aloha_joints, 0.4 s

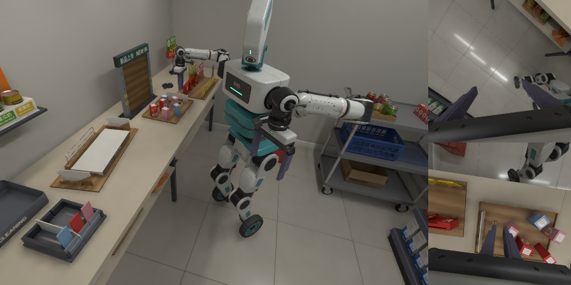R joints 97 124 -90 110 -92 97 33, 177 -600 150, 0 0 -100, 73 68 0, 19. L joints 13 111 5 110 116 -100 21, 325 442 307, 0 0 -100, 0 -100 0, 128. Torso joints 367. Base. Camera 840 834 851, -46 -65 -60, -85 53 7
[0.228, 1.937, 0.094, 1.922, 2.027, -1.743, 0.366, 1.00, 1.701, 2.169, -1.569, 1.927, -1.602, 1.699, 0.581, 0.15, 0.367, 0.000, 0.000, 0.000]

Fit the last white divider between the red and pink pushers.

[0.228, 1.936, 0.094, 1.923, 2.026, -1.742, 0.367, 1.00, 1.699, 2.106, -1.625, 1.672, -1.631, 1.634, 0.392, 0.15, 0.367, 0.000, 0.000, 0.000]
